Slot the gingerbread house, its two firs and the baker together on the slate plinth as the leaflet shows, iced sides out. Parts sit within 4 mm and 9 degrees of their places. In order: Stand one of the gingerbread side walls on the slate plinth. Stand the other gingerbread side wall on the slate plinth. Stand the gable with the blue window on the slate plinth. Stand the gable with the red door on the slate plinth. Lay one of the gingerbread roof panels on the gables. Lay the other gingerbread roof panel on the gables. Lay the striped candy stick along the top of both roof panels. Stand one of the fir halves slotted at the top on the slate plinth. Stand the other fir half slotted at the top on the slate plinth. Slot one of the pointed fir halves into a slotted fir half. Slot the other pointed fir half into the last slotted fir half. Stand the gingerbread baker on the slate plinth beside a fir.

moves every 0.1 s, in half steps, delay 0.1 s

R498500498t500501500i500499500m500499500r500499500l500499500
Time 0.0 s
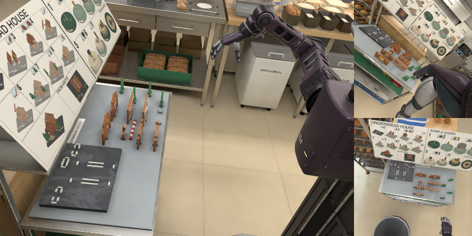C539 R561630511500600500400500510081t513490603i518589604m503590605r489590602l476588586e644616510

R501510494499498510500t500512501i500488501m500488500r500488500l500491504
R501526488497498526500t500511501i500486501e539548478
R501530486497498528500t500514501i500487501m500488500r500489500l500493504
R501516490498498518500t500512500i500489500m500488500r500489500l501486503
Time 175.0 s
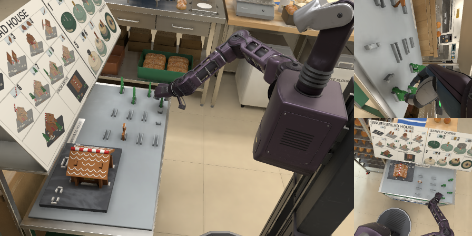C539 R503694523503580560400500505009t513523604i513555605m505536561r491534555l482532549e574616515

R502528520t499501500i499499500m500500501
R502530520t500503500i500497500m499500500
R502524516t500507498i501493498m500500498r500500498l500501498
R501514510t500501500i500499500m500501500r501500500l501500500
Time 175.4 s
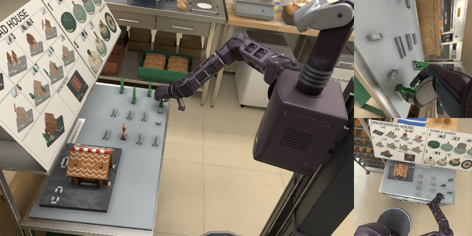C539 R503699527503580560400500505008t513524604i513554605m505536562r491534555l482533550e574618514

Rt500504499i500496499m500500499r500500499l500500499
Rt500498501i500503501m500500501r500500501l500500501
Rt500503499i500497499m500500499r500500499l500500499
Rt500501501i500499501m500500501r500500501l500500501
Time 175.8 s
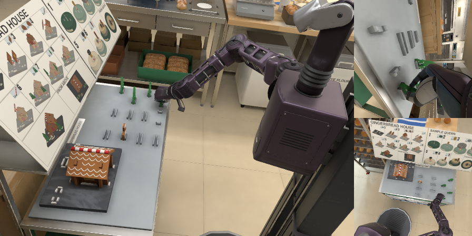C539 R503701528503580560400500505004t513527603i513551604m505537561r492534555l482533549e574619514

Ri500499501
Rt500501501i500499501
Rt499503501i500497501
Rt499504500i500496500
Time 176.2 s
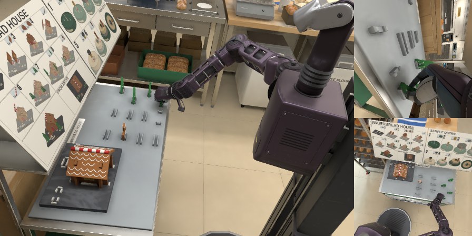C539 R503701528503580560400500505002t513529604i513550605m505537562r492534555l482533550e574619514

Rt500505500i501495500
Rt501502499i501496499
Rt501507498i501492497m500500499r500500499l501500499
Rt502511496i502488495m500500497r500500497l501500498
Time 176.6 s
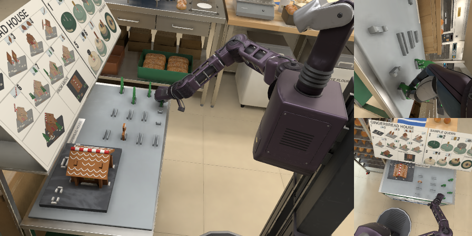C539 R503701528503580560400500505000t512530605i514548606m505537562r492534555l482533550e574619514

Rt501513495
R500494498i502489496m500500497l501500498
R500486496t501512496m500500497r500500498l500500498
R500480496r500500498
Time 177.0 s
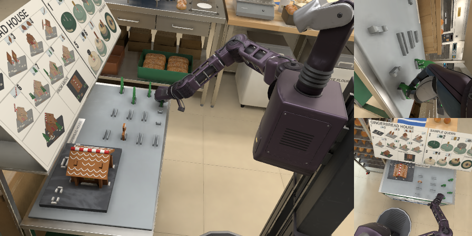C539 R503701528503580560400500505000t513531604i514547606m505537559r492534553l483533548e574619514

R500474498i502488495m500500497r500500498l500500498
R500478500
Rm500500498r500500498l500501498
Rm500500498r500500498
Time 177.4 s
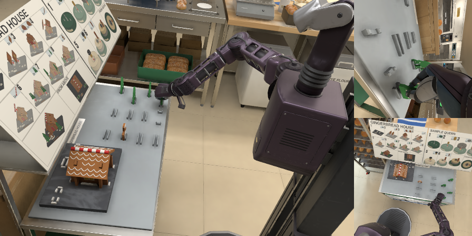C539 R503697528503580560400500504000t513531604i514547605m505537556r492534551l482533546e575617515

R500498498
hold
R502490496i501489496m500501498r500501499l500501499
R503454488510496505500
R504414480517492508500
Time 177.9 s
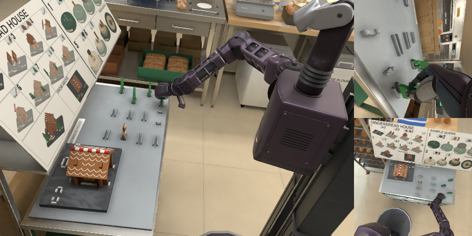C539 R503695528503579561400500505000t513531604i514547605m505537553r492534548l482534544e576616515

R507388475523490511500
R511382475525492511500t502511496i502488496r499501499l500501499
R517382476527494511500
R519390476525496511500
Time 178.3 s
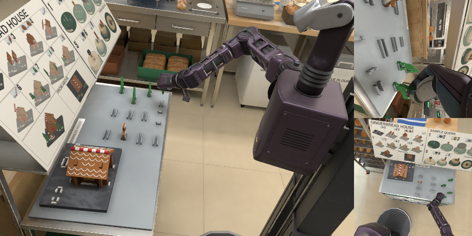C539 R505675524493570572400493498000t513531604i513547606m505538552r492535548l482535543e585610518

R514426483517496506500
R507466491
R500494498502500500500
hold
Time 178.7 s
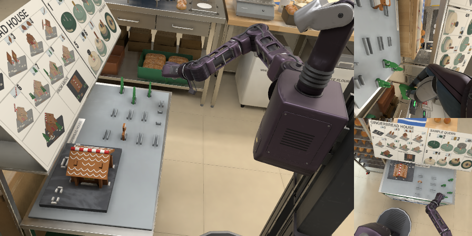C539 R507662522489562578401489495000t513531604i513547606m505538552r491535547l482536543e589608518

hold
B500503503
B500511511
B500523523
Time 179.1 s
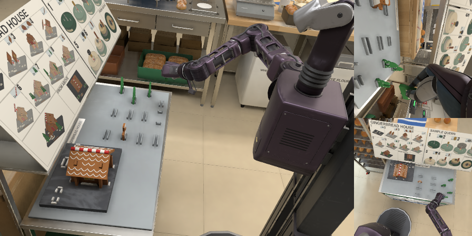C539 R506662521489562578401489495000t513531604i513547606m505538552r491535547l482536543e587608516

B499535536
B498546546
B498554555
B497562563
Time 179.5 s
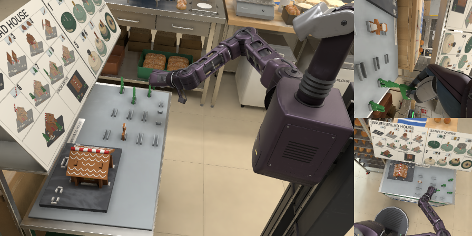C539 R491662499482562576402489486000t513531604i513547606m505538552r491535547l482536543e573608503

B496566568
B496567568
B496567568
B496566567
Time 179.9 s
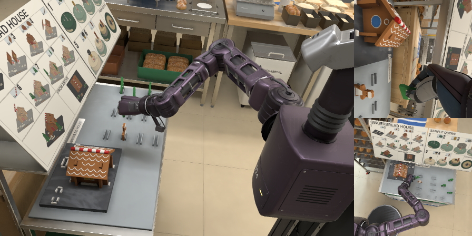C539 R466662443466562571407489465000t513531604i513547606m505538552r491535547l482536543e542608460

R504498498 B497560561
B498552553
B498542543
B499532533
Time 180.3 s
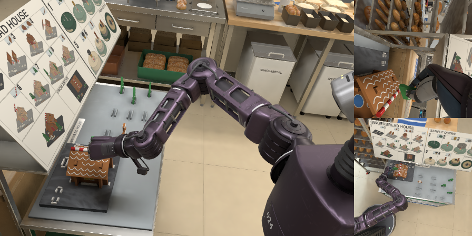C539 R455662396455562564414489450000t513531604i513547606m505538552r491535547l482536543e528608429

B500520520
B500508508
hold
hold
